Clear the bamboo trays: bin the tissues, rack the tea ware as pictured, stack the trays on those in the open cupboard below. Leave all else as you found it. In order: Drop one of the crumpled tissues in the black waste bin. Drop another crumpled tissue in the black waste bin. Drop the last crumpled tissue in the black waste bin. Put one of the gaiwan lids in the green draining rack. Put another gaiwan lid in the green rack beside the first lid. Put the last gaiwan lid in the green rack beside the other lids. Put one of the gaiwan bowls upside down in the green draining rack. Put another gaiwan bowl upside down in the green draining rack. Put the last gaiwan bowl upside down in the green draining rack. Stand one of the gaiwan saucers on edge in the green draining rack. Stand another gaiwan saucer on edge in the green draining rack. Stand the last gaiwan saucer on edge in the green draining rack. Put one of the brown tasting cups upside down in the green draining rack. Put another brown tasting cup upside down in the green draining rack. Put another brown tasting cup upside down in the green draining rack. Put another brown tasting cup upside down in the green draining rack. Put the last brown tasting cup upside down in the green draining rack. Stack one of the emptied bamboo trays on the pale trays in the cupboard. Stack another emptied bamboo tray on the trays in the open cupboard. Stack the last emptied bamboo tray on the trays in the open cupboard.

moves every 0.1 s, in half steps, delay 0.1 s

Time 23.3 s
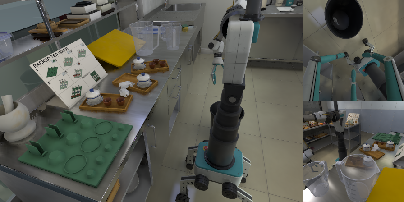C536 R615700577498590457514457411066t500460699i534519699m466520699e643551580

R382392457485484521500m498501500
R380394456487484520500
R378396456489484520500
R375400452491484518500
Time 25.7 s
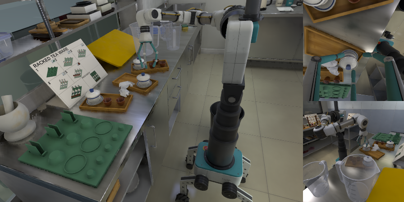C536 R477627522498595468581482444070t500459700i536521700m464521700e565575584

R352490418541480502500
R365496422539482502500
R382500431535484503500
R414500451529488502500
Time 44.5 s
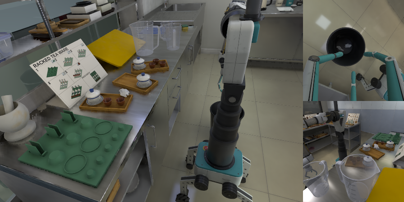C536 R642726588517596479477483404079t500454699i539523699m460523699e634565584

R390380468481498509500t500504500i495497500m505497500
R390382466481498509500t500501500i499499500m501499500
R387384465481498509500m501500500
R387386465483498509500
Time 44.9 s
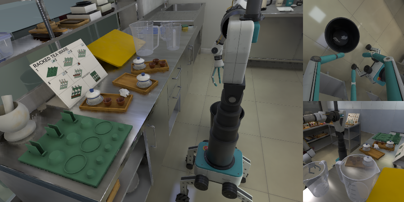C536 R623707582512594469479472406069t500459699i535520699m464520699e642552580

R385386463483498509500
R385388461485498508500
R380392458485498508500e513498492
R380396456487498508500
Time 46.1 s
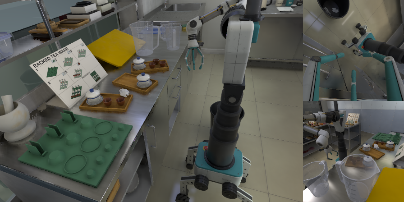C536 R562656559503589454487454412070t500458699i536520699m464521699e642551580

R368424429501498506500
R367428427503498506500
R365434424505500505500
R365438422507500505500
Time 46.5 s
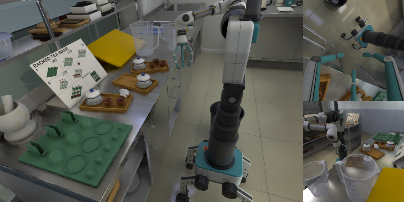C536 R540643548501589454490454412070t500458699i536520699m464521699e629560586

R364444418509500503500e356552522
R364446416510498502500e344542514
R363452414512498502500
R363458412515500504500
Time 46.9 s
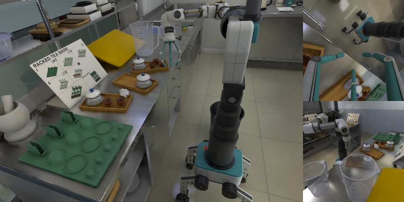C536 R517634536500591458491458409070t500458699i536520699m464521699e605569591

R364464407517500504500
R364468404519500503500
R364474402520500501500e320506445
R363478400522500501500e323494430
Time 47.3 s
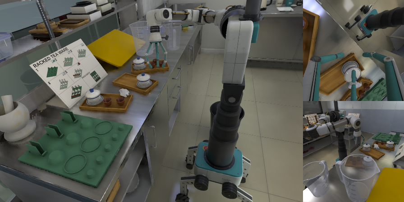C536 R494628522499594467492467406070t500458699i536520699m464521699e574574587

R365484397524500500500
R367488397525500502500
R369494395527500502500
R371500394529500502500
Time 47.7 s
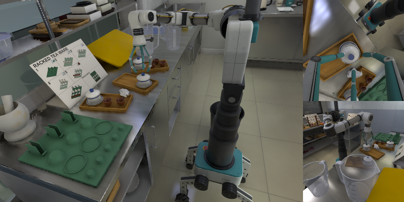C536 R471626506500598479492479402070t500458699i536520699m464521699e544573573

R382504401528500500500
R396504413524500500500
R423502435518502501500
R449500455512502502500e455482432
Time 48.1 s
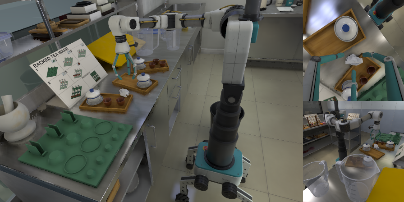C536 R450626491501600494492495400070t500458699i536520699m464521699e520569550

R474500476
hold
hold
hold
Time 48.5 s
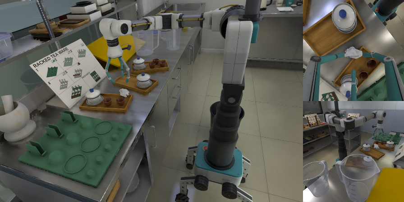C536 R443627485501600500492500400070t500458699i536520699m464521699e514567541

hold
hold
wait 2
R502500500
R504500501
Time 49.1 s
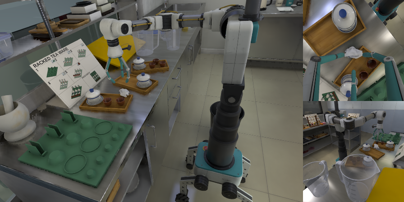C536 R443627485500600500492500400070t500458699i536520699m464521699e515567542

hold
hold
hold
hold
R501514492502498500500
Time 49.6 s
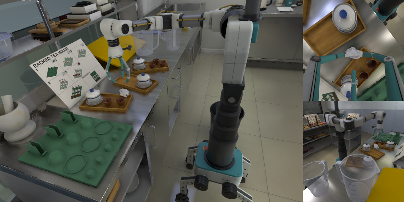C536 R443627486500600500492500400070t500458699i536520699m464521699e515567542

R502532488
R504552485
R504562487
R505564491500500502500
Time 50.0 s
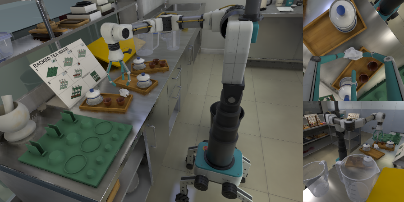C536 R443633484501600500492501400070t500458699i536520699m464521699e515569541

R503564493
R503552495
R502542498t500503500i498499500m502498500
R502524498t500508500i493496500m507496500
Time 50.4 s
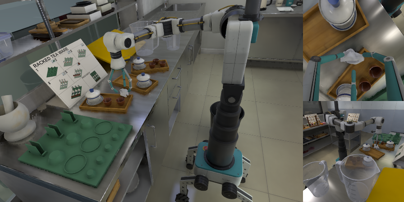C536 R444643484500600500492500400070t500459699i536520699m464521699e515575541

R502512498t500512500i490494500m510494500
R502504498t500512500i490494500m510494500
R502502498t500512500i490494500m510494500
Rt500512500i490494500m510494500
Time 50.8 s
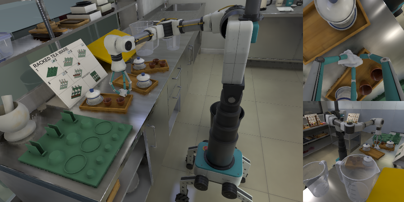C536 R444646484500600500492500400044t500472699i525514699m475515699e516577541

R502500498t500512500i490494500m510494500
R502500498t500512500i489494500m510494500
R502502498t500505500i495498500m504498500
Rt500505500i495498500m504498500
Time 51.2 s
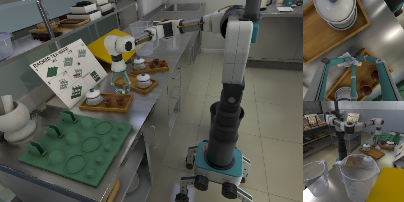C536 R444646484500600500492500400015t500488699i512507700m487507699e516577541

Rt500505500i496497500m504498500
Ri496497500
Rt500505500i496497500m504497500
Rt500505500i495498500m504497500
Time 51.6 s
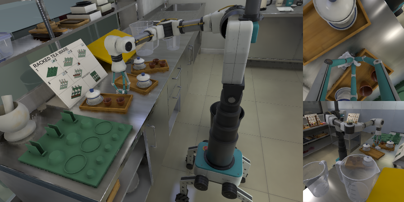C536 R444647484500600500492500400005t500493699i508504700m491505699e516578541

Rt500505500i495497500m504497500
Rt500506500i494497500m505497500
Rt500507499i493496499m506496499
Rt500503499i496497499m507496499
Rt500503498i496497498m504497498
Rt500510496i490493495m509494496
Rt500515495i485491493m514492493
Rt500518493i481489491m518489491
R502494498
R502478498
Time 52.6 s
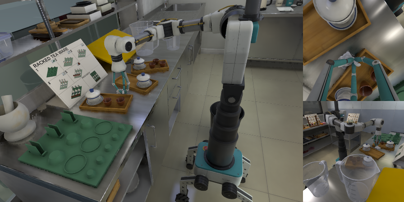C536 R444647484500600500492500400001t500495701i506505701m494505701e516578541

R502458498
R500436498e494462503
R502426498
R501432496
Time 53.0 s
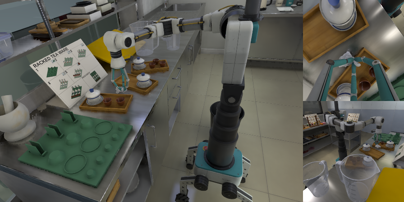C536 R444640484500600500492500400001t500495701i506505701m494505701e515575541

R501446496
R501468496
hold
hold
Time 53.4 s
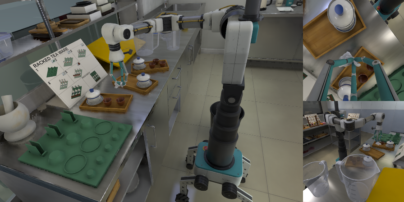C536 R444632484500600500492500400001t500495701i506505701m494505701e515569542

hold
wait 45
R509476503
R518456513496502499500
R547442539488510498500
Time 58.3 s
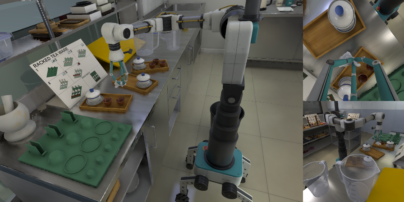C536 R444630484500600500492500400001t500495701i506505701m494505701e515569542

R579446569479518497500
R607450593473524496500
R621452605471526496500e629510640
R628456608469528495500e646506635
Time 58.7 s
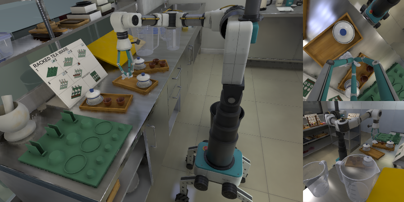C536 R457621495500599489483489402001t500495701i506505701m494505701e524568556

R632462607471528494500
R636468607471530492500
R638474606472530492500
R639480604472530492500
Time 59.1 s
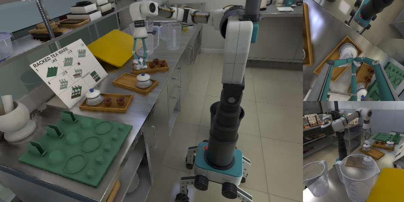C536 R478615512499596472466474410001t500495701i506505701m494505701e550569578

R641488602474530492500
R643496600476530491500
R644506597478528491500
R644514593482528491500
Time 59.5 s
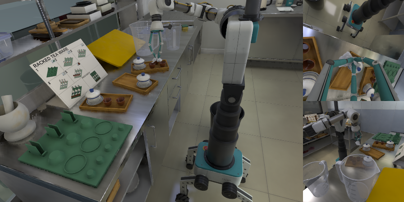C536 R502613529496591459450463422001t500495701i506505701m494505701e583569590

R645522591482528491500
R645532587484528490500
R645540585486528490500m517488492
R642550579490528489500e660440447
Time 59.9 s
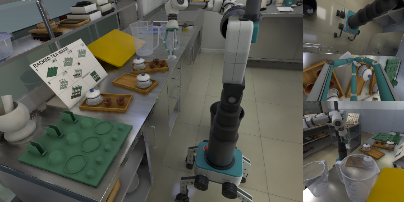C536 R526618544493587450437458435001t500495701i506505701m494505701e618562589

R641558576492528487500e641442440
R638566570494526487500e620448439
R638574568496524486500e602450440
R635580562498524488500e581456445
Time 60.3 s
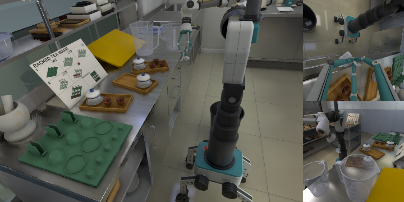C536 R549628557490584447425459449001t500495701i506505701m494505701e643552580

R632588559502522486500
R630594555504522485500
R627600551506520485500
R624606546506520485500
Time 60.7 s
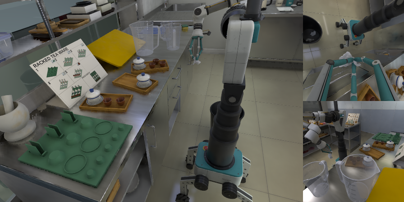C536 R570643567489585448416465460001t500495701i506505701m494505701e655545571

R620610542508520485500
R617614537510518484500
R615618535511516482500e495504505
R610622530511516482500
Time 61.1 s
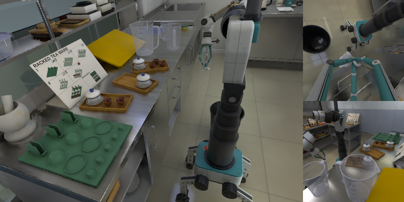C536 R591662575491587452409473469001t500495701i506505701m494505701e658541568

R606626528511516482500
R603628525514514484500
R600630521516512483500
R598632517515512481500
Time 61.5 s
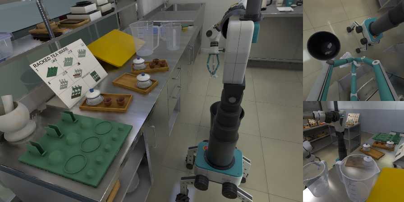C536 R609684580496591458404484476001t500495701i506505701m494505701e655544571

R595636516517512481500
R591638514517512481500
R591640512517510481500
R586640509517510481500
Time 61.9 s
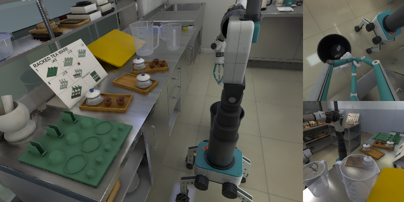C536 R625707584502594466402496482001t500495701i506505701m494505701e646552578

R584642507519508481500
R582642506519508481500
R580640504519506481500
R571626503518506483500e425634501
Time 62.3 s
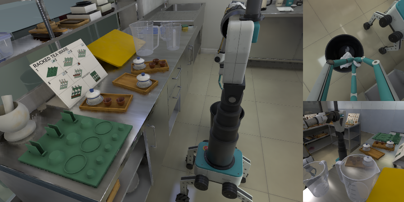C536 R640732586511596474401508487001t500495701i506505701m494505701e632568585

R561608501516506485500e446624488
R546578499512504488500
R530554497509504491500t500516494i482489492m517489492
R514530498t500501497i495496496m504496496
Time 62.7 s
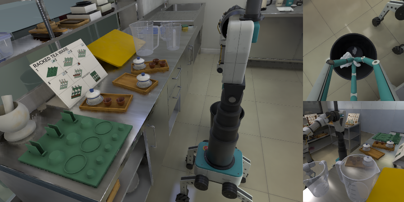C536 R650750587518596481402517491001t500495701i506505701m494505701e622588584

R506514497t500474500i520510500m480510500
Rt500456499i537520499m464519499
Rt500458500i538522500m463521500
R497496496i522513499m478512499
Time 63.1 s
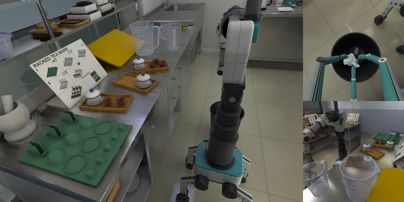C536 R652753588520596482402518492061t500461701i531518701m469518700e620593583

Rt500494499
R497496494
hold
hold
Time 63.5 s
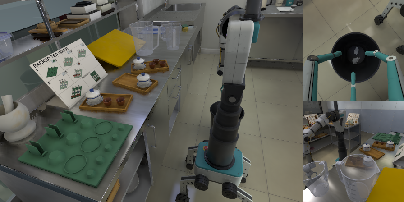C536 R652753588520596482402518492090t500449699i544526700m455525699e620593583

hold
hold
hold
hold
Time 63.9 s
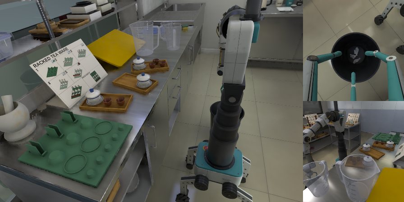C536 R652753587520596482402518492090t500449699i544526700m455525699e620593583

hold
hold
hold
hold
B501502501
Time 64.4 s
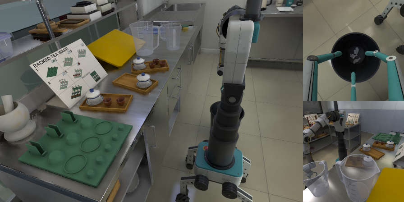C536 R652753587520596482402518492090t500449699i544526700m455525699e620593583

B505510506
B511521515
B518534524
R490486489 B523545531
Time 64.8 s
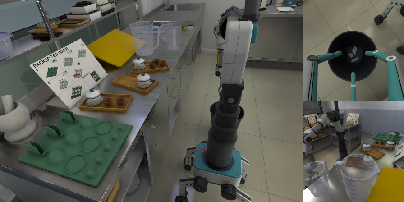C536 R644754586520596482402518489090t500449699i544526700m455525699e614593581

R490486487 B527554536
R491484485 B529558540
R491488487500498500500 B530559541
B529556540
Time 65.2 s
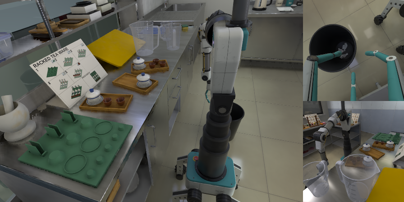C536 R611753573522596485404518479090t500449699i544526700m455525699e583592567

B527552537
R500496496 B523544532
B518534525
R502500498 B512522517
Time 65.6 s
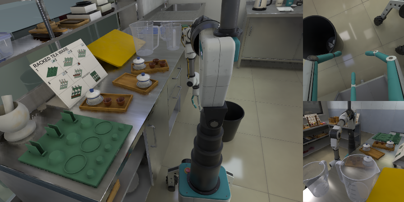C536 R580752558523596487407518469090t500449699i544526700m455525699e554593549

R504504502 B505510508
R505506507502500500500
hold
hold
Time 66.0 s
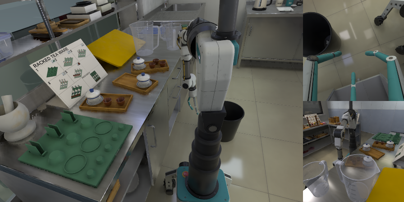C536 R575753556524596488407518467090t500449699i544526700m455525699e546594543

hold
hold
hold
hold
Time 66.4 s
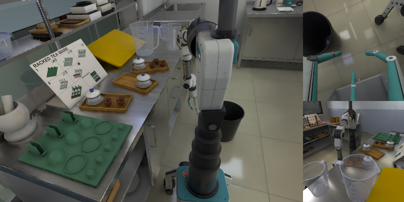C536 R575753556523596488407518467090t500449699i544526700m455525699e545593544

hold
hold
E492500
E469500
E436499
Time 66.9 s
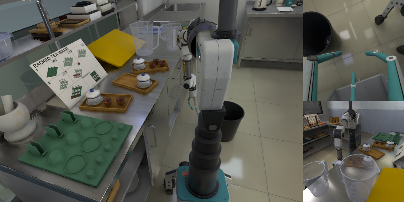C536 R575753556523596488407518467090t500449699i544526700m455525699e545593544

E401499
E375498
E364498
E371498
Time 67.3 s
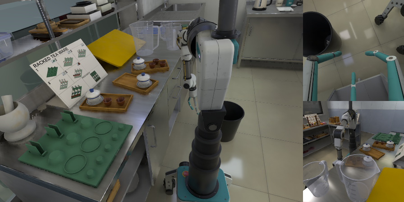C536 R575753556523596488407518467090t500449699i544526700m455525699e545593544

E394498
E430499
hold
hold
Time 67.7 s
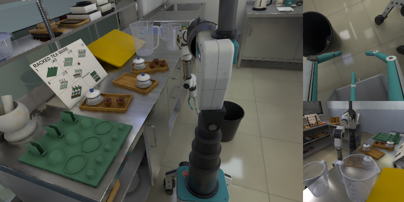C536 R575753556523596488407518467090t500449699i544526700m455525699e545593544

hold
hold
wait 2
R495474486496500498500t500502500i499499500m502500500
R489452474490498498500t500507500i494496500m507497500
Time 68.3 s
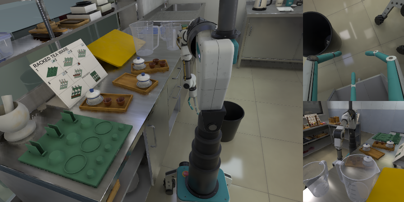C536 R575753556523596488407518467090t500449699i544526700m455525699e545593544

R481416457483496497500t500512500i490494500m511494500
R474392444478494494500t500512500i490494500m510494500
R468370434473494492500t500512500i489494500m510494500
R465360428469494491500t500512500i489494500m510494500
